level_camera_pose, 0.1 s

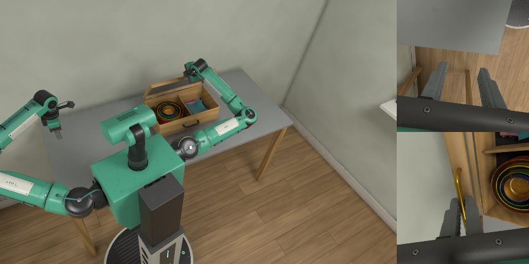R 45 1128 1441, -31 77 56, 37 64 -68, 8. L -540 1112 916, 1 100 0, 42 0 -91, 44. Base. Camera 2293, 8 75 66, 99 -11 0
R511782610469577556537564432008 L365778479501600500542500409044 B500500500

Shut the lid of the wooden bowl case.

R513783608468576557536565434006
